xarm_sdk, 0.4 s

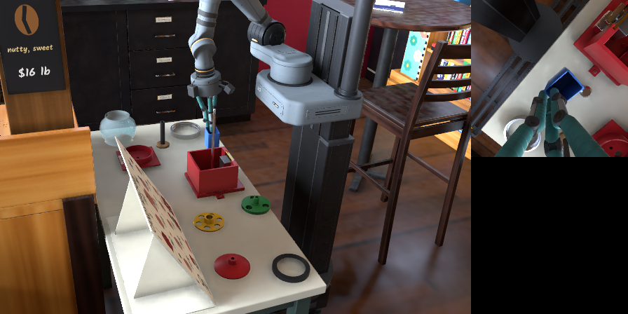R 301 -87 109, -13 2 -99, 11 99 1, 7. Camera 845 1410 920, -34 -79 -50, -93 36 6
arm.set_servo_cartesian([301.4, -86.9, 109.0, 179.6, -7.6, 173.9])
arm.set_gripper_position(47)

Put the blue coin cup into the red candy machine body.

arm.set_servo_cartesian([362.4, -46.2, 181.8, 179.8, -7.9, 177.1])
arm.set_gripper_position(0)
